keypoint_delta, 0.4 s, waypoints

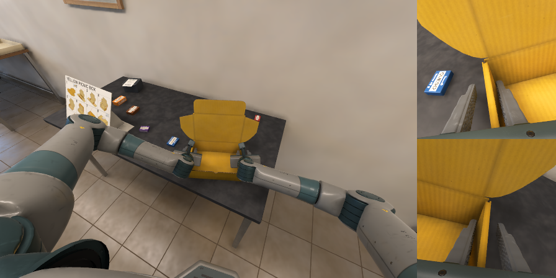R 184 679 551, 15 58 80, 99 -15 -7, 38. L -95 678 572, 1 57 82, 98 14 -12, 38. Base. Head 15 46. Camera 710, 0 72 69, 100 0 0

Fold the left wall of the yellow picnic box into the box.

R504520494492487512524478506 L495521493509488511477476512 E499500
